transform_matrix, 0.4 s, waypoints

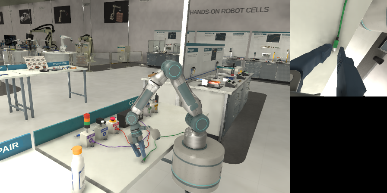R 293 286 47, -35 0 -94, -94 1 35, 20. Base. Camera -143 1298 736, 38 -88 -27, -91 -41 4
matrix: -0.011 -0.937 -0.348 0.293 -1.000 0.012 0.001 0.286 0.003 0.348 -0.938 0.047; gripper: 0.020
base: 0.000 0.000 0.000

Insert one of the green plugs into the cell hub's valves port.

matrix: 0.011 -0.937 -0.350 0.285 -1.000 -0.009 -0.007 0.271 0.003 0.350 -0.937 0.019; gripper: 0.013
